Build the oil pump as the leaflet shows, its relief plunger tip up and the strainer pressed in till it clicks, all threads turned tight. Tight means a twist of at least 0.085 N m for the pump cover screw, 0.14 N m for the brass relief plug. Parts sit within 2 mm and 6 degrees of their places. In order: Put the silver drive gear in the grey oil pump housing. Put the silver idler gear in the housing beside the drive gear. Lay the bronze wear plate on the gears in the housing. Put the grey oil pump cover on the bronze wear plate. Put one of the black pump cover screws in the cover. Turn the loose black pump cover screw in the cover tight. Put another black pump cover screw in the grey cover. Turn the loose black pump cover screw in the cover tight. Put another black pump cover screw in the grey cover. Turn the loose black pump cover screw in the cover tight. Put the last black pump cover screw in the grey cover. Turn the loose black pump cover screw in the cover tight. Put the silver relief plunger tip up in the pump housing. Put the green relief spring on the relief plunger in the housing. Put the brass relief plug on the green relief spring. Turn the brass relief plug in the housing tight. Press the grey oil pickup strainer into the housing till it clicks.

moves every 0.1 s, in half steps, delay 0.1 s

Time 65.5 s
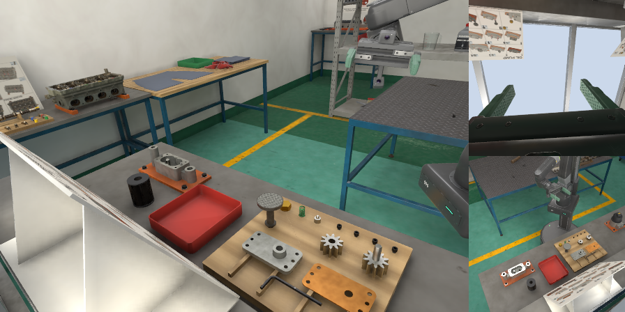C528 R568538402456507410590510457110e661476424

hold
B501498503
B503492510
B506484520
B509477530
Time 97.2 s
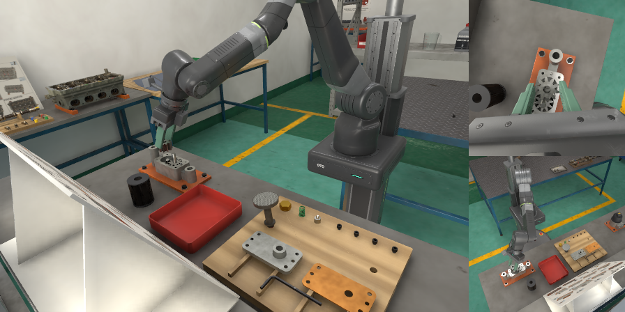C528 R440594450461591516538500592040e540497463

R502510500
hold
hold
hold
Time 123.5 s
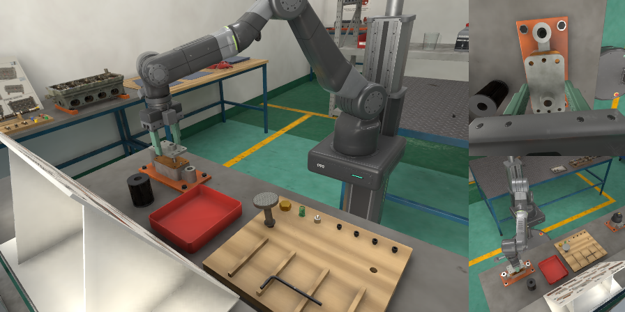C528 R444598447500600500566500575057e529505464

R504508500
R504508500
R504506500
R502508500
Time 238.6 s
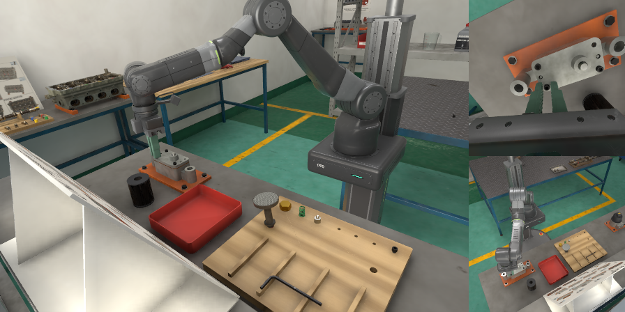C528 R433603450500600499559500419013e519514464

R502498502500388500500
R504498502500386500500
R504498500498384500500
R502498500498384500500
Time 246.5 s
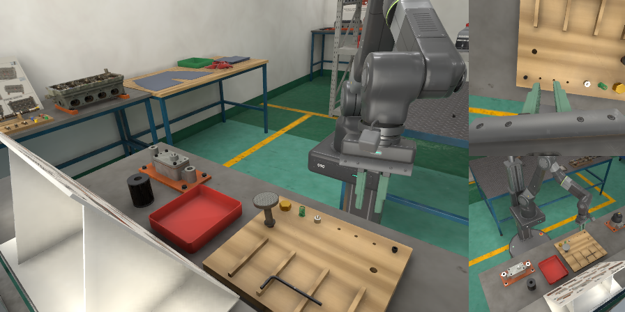C528 R558594357496600492408500539021e589492436

R539540481512474495500
R517538493506488498500
R506532502502496498500
R502522502
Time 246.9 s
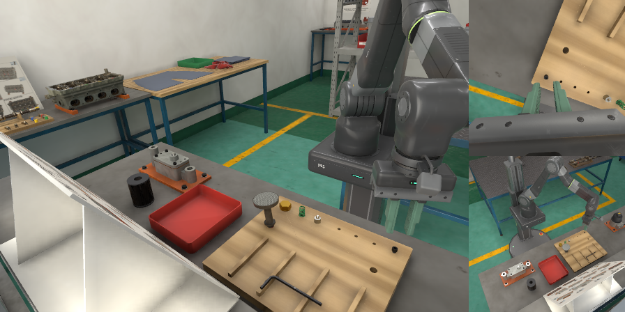C528 R565603353500600500403500523021e590496428

R500510502500500500500
R500502502
hold
hold
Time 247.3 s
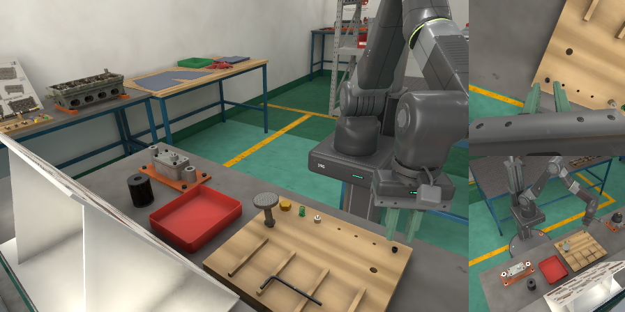C528 R566606353500600500403500522021e590497427

hold
hold
R498498504
R496498506
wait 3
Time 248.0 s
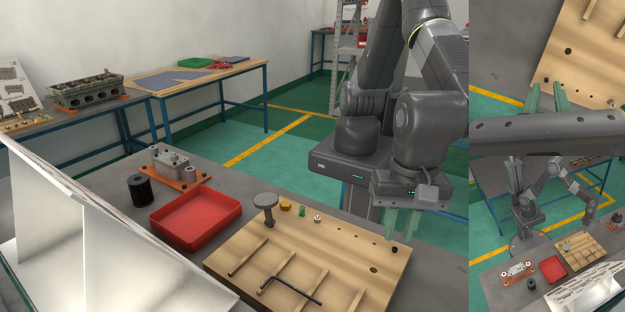C528 R565606354500600500403500523021e590497428

R502512502
R502526502
R500526502
R500518502
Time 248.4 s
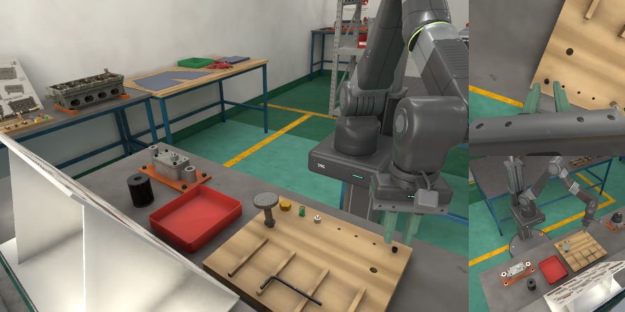C528 R565609354500600500403500522021e590499426

R500512504
R500508502
R500506502
R500504502
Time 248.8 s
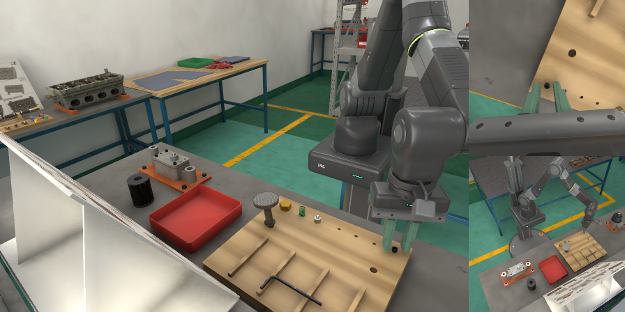C528 R566612354500600500403500522021e590499425

hold
hold
R500498504500500500479
hold
hold
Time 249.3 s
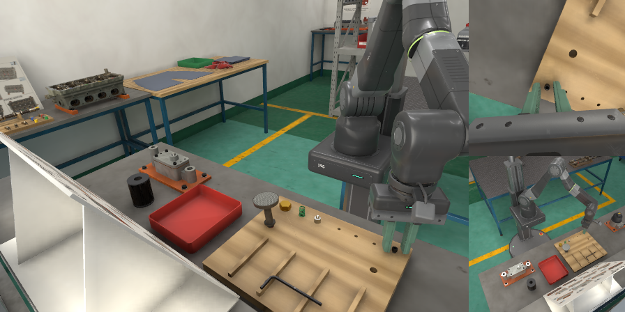C528 R566613354500600500403500522021e590500424

R498498502
hold
hold
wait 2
R500482502
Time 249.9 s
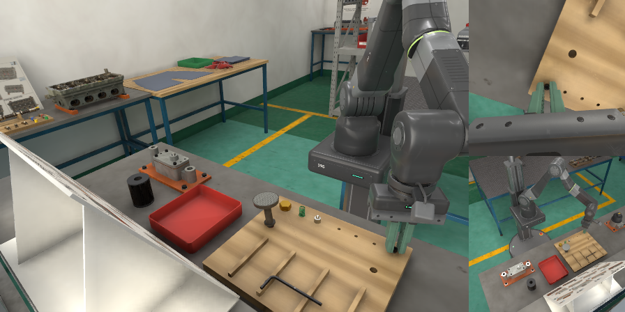C528 R565613354500600500403500522009e590500424

R500464502
R498444504498500500500
R490434507496496500500
R461426521486484505500
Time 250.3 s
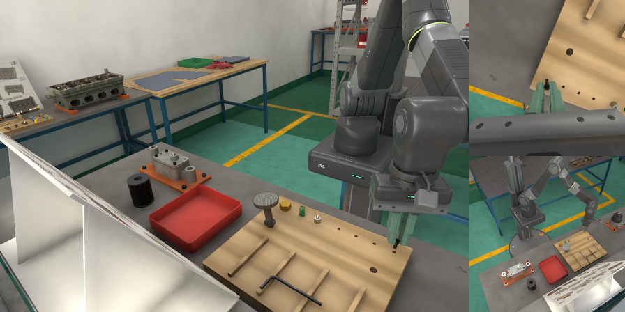C528 R565604354500600499402500522009e590495430

R430426535479472510500
R409440549475462514500
R400460556477458520500
R394474562482458523500
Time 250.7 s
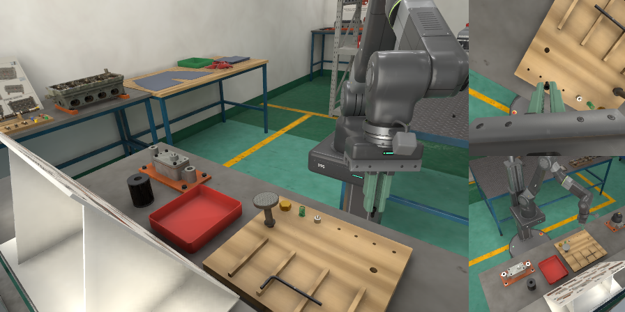C528 R549590362494598483400494499009e586486447

R395478564486460527500
R395484568490460529500
R397486570496460528500
R397490574502462528500
